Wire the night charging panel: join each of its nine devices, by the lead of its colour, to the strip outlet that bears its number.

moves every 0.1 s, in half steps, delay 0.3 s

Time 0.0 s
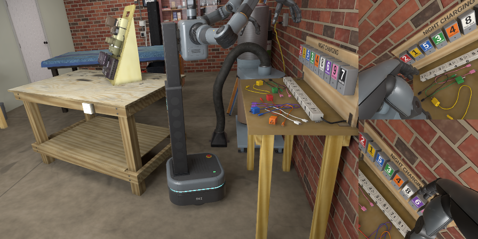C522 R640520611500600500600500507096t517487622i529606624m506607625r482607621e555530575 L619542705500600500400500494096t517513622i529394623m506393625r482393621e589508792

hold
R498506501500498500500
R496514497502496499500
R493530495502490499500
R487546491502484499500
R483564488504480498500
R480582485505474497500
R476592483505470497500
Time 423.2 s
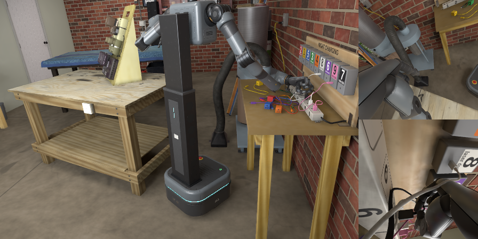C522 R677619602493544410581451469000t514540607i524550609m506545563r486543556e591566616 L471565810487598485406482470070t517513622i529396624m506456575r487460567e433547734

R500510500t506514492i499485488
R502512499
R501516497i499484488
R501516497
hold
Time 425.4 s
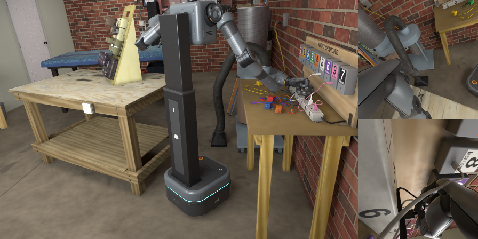C522 R677621601493544410581450470000t513542606i524550610m506545563r486543556e591566617 L471565810487598485406482470070t517513622i529396624m506456575r487460567e433547734

R496518495
R494520496
hold
hold
R494522496
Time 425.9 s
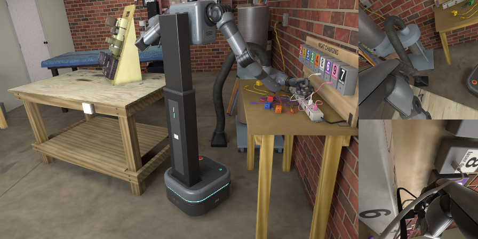C522 R677621601493544410581450470000t513542606i524550610m506545563r486543556e591566617 L471565810487598485406483470070t517513622i529396624m506456575r487460567e433547734

R492524497
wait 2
R495520498t507513492i499481486
R495516498t507511493i499483487
R497510499501500502500t506510494i499484488
R497504499500500500500t506509494i499485489
R500500500t506509495
R500496500500500500500t506508495i499486490
hold
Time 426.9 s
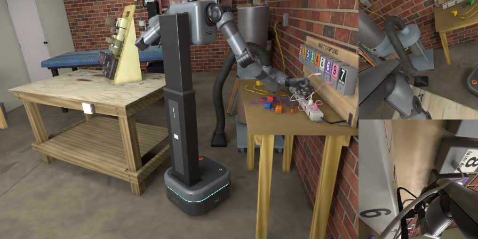C522 R677621602493544410581450469000t513543606i524551610m506545563r486543556e591566617 L471565810487598485406482470070t517513622i529396624m506456575r487460567e433547734

Rt505508496i499488491
Rt504508496i499489492
Rt505509495
Ri499489491
Rt504503497i500496495m500499503r500499502
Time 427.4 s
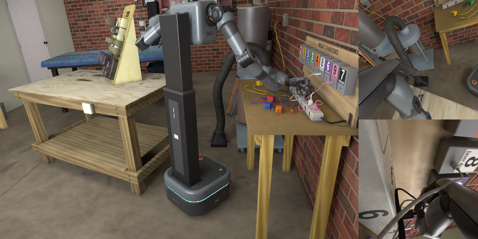C522 R677621601494544410581450469000t514541607i524549610m506545563r486543556e591566616 L471565810486598485406482470070t517513622i529396624m506456575r487460567e433547734

Rt503492499i501509498m500498507r500497506
Rt503485501i502518500m500499507r500499507
Rt502483502i502520502m500499508r500499508
Rt501485503m500501506
Rt500494500
Rt500499499i500501500
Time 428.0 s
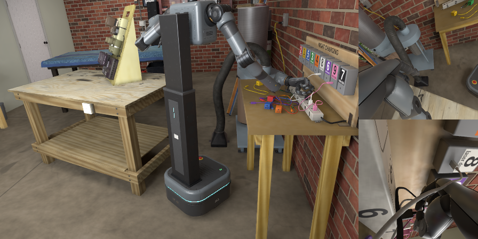C522 R677621602494544410581450469000t516535606i525556608m506543569r487541561e591566616 L471565810486598485406482470070t517513622i529396624m506456575r487460567e433547734

Rt500502499
hold
hold
R502496504
R501492511
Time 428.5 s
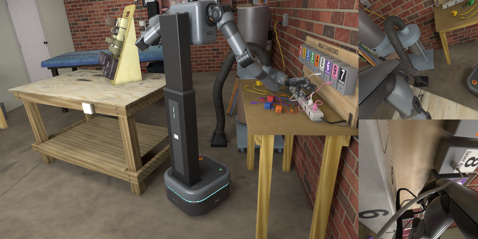C522 R677621602494544410581450469017t517523608i526569609m506544575r487541566e591566616 L471565810486598485406482470070t517513622i529396624m506456575r487460567e433547734

R500486518
R501480524
R502476528
R502478528
R502484521
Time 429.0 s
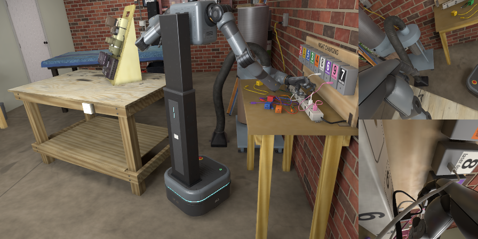C522 R677619604494544411581450469016t517524608i526569609m506544575r487541566e591566617 L471565810486598485406482470070t517513622i529396624m506456575r487460567e433547734

R502490513
R501494506
hold
hold
hold
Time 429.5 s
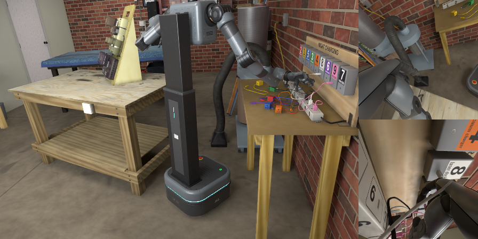C522 R677614610494544411581450469016t517524608i526569609m506544575r487541566e591566617 L471565810486598485406482470070t517513622i529396624m506456575r487460567e433547734

R495496503
R488490503502498499500t501506498i500494498m500499499r500500499
R481484507505498502500t500502500i500498500m500499500r500500501
R474480515508496503500t501504499i500495499r500499500
R470480530516494506500t501512496i499489495m500500497r500500498
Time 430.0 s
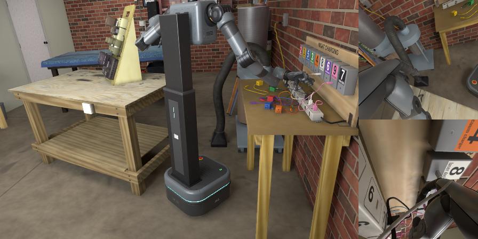C522 R677614610493544411581450469016t517524608i526569609m506544575r487541566e591566617 L471565810486598485406482470070t517513622i529396624m506456575r487460567e433547734

R468482544524492508500t500499500i500499500m500501500r500499500
R472488562530488512500t499497501i500504502r500500501
R479496577536486514500m500500502e480506496
R486502587543486515500e487508504
R491508591548484517500
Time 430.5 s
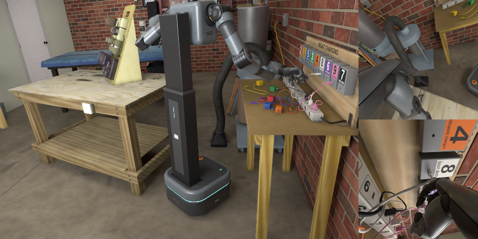C522 R670609617496555417584457468001t518533605i525558605m506544573r487540565e584566611 L471565810486598485406482470070t517513622i529396624m506456575r487460567e433547734

R492512595548482517500
R492512595548482517500
R492512595548482517500
R492514595549482519500
R494514594549482519500
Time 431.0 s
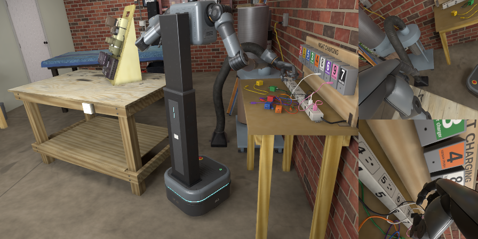C522 R666611641497583444594483469011t517527607i526566609m506544575r487540567e579569613 L471565810486598485406482470070t517513622i529396624m506456575r487460567e433547734

R494514594550482516500e497510521
R494514594550484516500e499508521
R493516592548484517500
R495520587545484516500
R496526580543484515500
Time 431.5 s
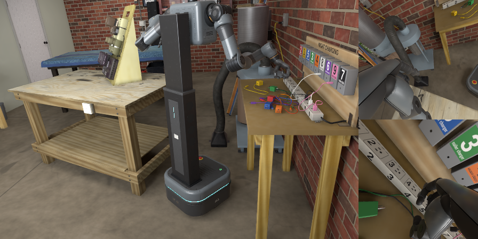C522 R664615668487598485598510485012t517527607i526566609m506544575r487540567e577572620 L471565810486598485406482470070t517513622i529396624m506456575r487460567e433547734

R500532564535486512500
R502536550527490509500
R502536532519494507500
R502532519512496503500
R503526507507498501500
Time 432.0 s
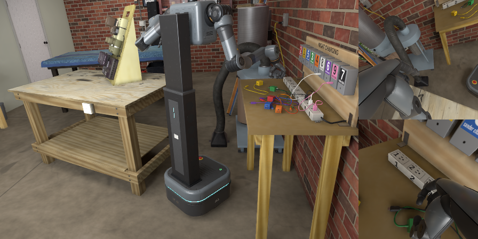C522 R662621692473594521596526507012t517527607i526566609m506544575r487540567e578574627 L471565810486598485406482470070t517513622i529396624m506456575r487460567e433547734

R504516503
R502508499
hold
hold
hold
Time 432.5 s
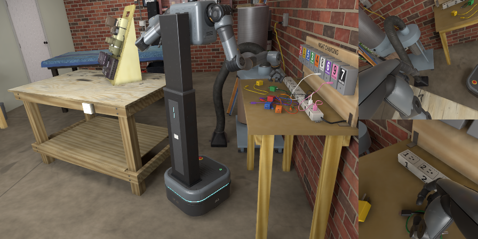C522 R663628698469590530595529514012t517527607i526566609m506544575r487540567e579575630 L471565810486598485406482470070t517513622i529396624m506456575r487460567e433547734

R498506505499498503500
R494512512497494504500
R493522521494490505500
R489530528493486508500
R490532525493488508500
R493528517494490505500
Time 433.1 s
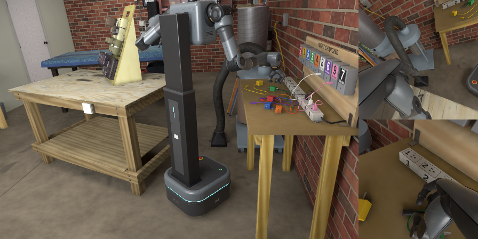C522 R662630699467590529594530515012t517527607i526566609m506544575r487540567e580575631 L471565810486598485406482470070t517513622i529396624m506456575r487460567e433547734

R497522508
R499518503
R500514500
R500510500
hold
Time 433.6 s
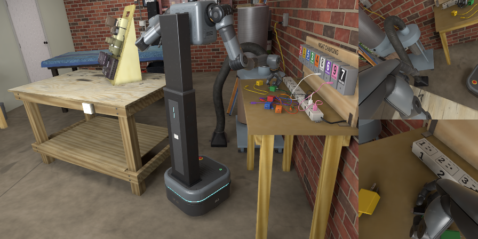C522 R660638704459589520591536522012t517527607i526566609m506544575r487540567e585574635 L471565810486598485406482470070t517513622i529396624m506456575r487460567e433547734

Ri500502501
R497508499
Ri500503501
Rt500502500i500499501
Rt500505500i500496501
R497506499
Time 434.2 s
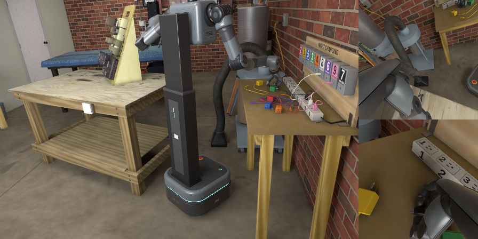C522 R660639704461590521591535522011t517527607i526564608m506544575r487540567e585574636 L471565810486598485406482470070t517513622i529396624m506456575r487460567e433547734

Ri499495500
Rt500502500i499495500
Ri499495500
Rt500502500i500495500
Rt500500499i500499499
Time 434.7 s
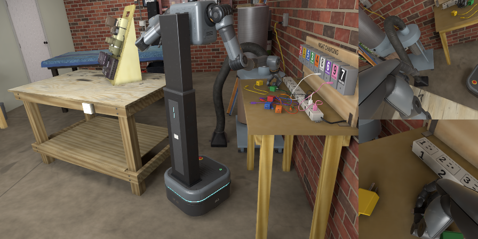C522 R660639705460589521591535522003t517532607i525559609m506544575r487540567e585575636 L471565810486598485406482470070t517513622i529396624m506456575r487460567e433547734

Rt501503498i500498498m500500498r500500498
Rt501506497i500496497m500500497r500500497
hold
Rt501507498i499494498m500500497r500500497
Rm500500497r500500497
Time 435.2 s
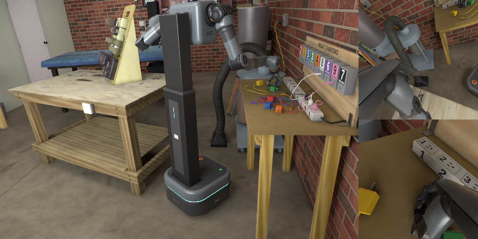C522 R660639705460589521591535522002t517531607i525557608m506544574r487540566e585574636 L471565810486598485406482470070t517513622i529396624m506456575r487460567e433547734

Rm500500497
Rm500500497r500500497
Rt501508497m500500497
hold
Rm500500497r500501497
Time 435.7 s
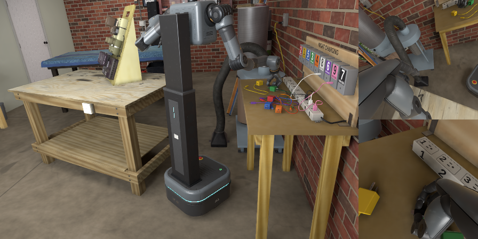C522 R660639705460589521591535522002t517532608i525556609m506544569r487540561e585574636 L471565810486598485406482470070t517513622i529396624m506456575r487460567e433547734

hold
hold
R499502498m500501498r500501499
R499498498
R503492501501502497500
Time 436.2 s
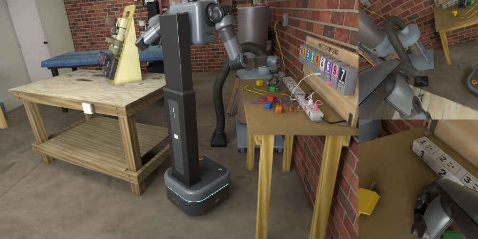C522 R660639705460589521591535522002t517532608i525556609m506544565r487541557e585574636 L471565810486598485406482470070t517513622i529396624m506456575r487460567e433547734

R507486505501504493500t501506498r500501499
R514484511503508488500t501503498i500496497
R521486516507512481500t501502499i500496498m500500501r500500501
R525492519507516477500m500500502
R527500520506516475500r500499502
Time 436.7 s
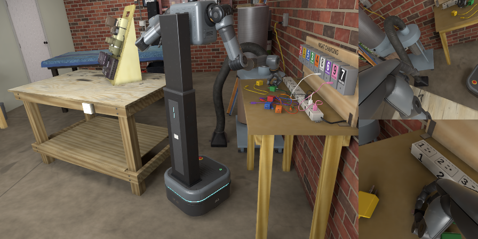C522 R661637705464590522592532520001t517533608i525557610m506545564r486542556e584575636 L471565810486598485406482470070t517513622i529396624m506456575r487460567e433547734

R526506521507514477500
R522510518506512480500t501504498i500496497
R516514515504510485500t501505498m500500499r500501500e494502512
R511514508502506490500t501504498r500501499e502500504
R505510502t501503499i500498499e503500501
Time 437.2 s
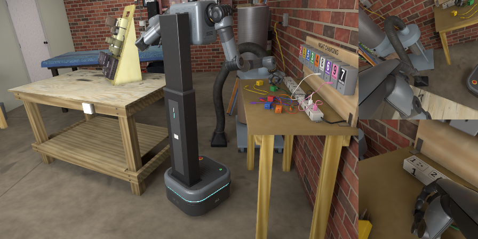C522 R669637711486594531599512509002t517532608i525556609m506545565r487542558e580576640 L471565810486598485406482470070t517513622i529396624m506456575r487460567e433547734

R501508502m500499501r500500501
hold
Ri500497498
Rt501504499i500496498
R500504500500500500500t501505498i500495497m500501499r500500499
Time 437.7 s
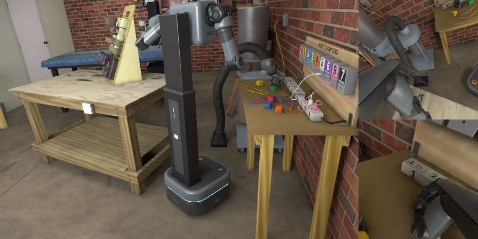C522 R671639712493594532600505505002t517532607i525556609m506544565r487542558e580577641 L471565810486598485406482470070t517513622i529396624m506456575r487460567e433547734

Rt501506498m500501498r500500498
Rt501505499i500496498
Rt500502499i500498499m500499500r500500501
Rt500499500i500501500m500499502
Rt500498500
Rt500497500i500503500m500500501
Rt500497500i500503500
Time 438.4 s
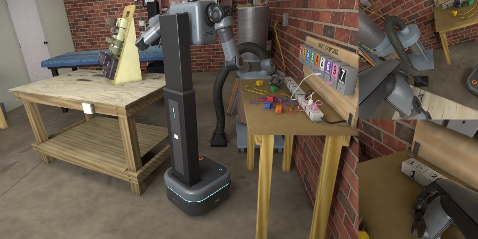C522 R671639712494594532600505505002t517532607i525557609m506544565r487542558e580577641 L471565810486598485406482470070t517513622i529396624m506456575r487460567e433547734

Rt500494500i501508500m500500501r500499501
Rt500496500m500500505r500498504
Rt500498501m500500506r500498506
Rm500500506
Ri500501500m500500504r500500504
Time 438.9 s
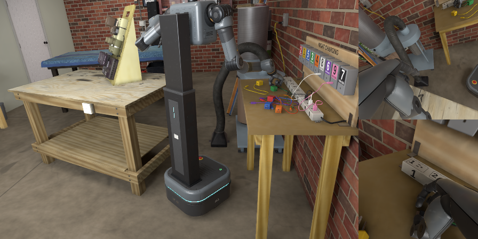C522 R671640712493594532600505505009t517527607i525562609m506544566r487542559e580577642 L471565810486598485406482470070t517513622i529396624m506456575r487460567e433547734

Rm500500503
hold
Rr500500501
Rm500500501
hold
hold
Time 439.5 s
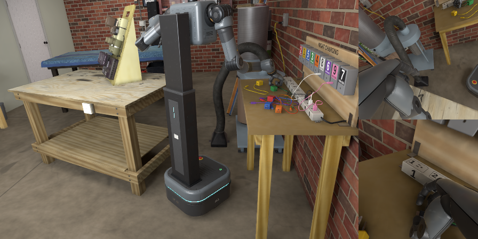C522 R671640712493594532600505505012t517526608i526566609m506544575r487540567e580577642 L471565810486598485406482470070t517513622i529396624m506456575r487460567e433547734

R499492498
R500484496500502500500
R501484488504508500500
R500486478508514503500
R500490469511518504500e487500477
R503492465510522502500e492498470
R503496470508520503500e490500478
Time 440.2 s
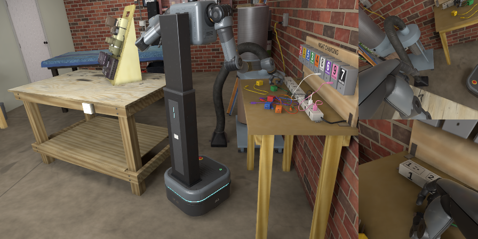C522 R671637711494594535600506501012t517526608i526566609m506544575r487540567e579577641 L471565810486598485406482470070t517513622i529396624m506456575r487460567e433547734

R503496479508514503500
R499500489
hold
R500498500
hold
